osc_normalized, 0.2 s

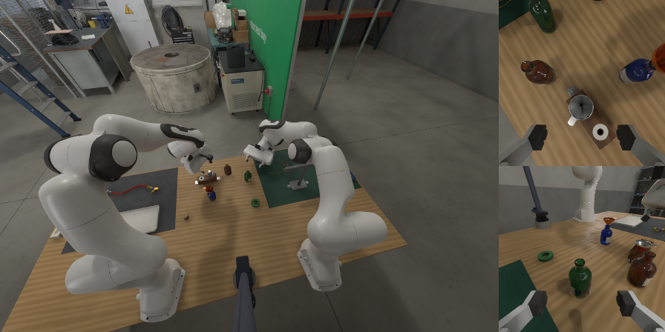R 601 -131 946, -77 62 -17, 63 78 -1, 80. L 582 161 977, -26 -42 -87, -86 52 0, 80. Camera -84 -10 1758, 63 -9 -77, -14 -99 0

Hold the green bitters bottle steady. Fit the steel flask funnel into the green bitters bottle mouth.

[-0.005, 0.001, -0.022, 0.008, 0.004, 0.009, -1.00, 0.000, -0.008, -0.022, 0.010, -0.011, -0.027, -1.00]
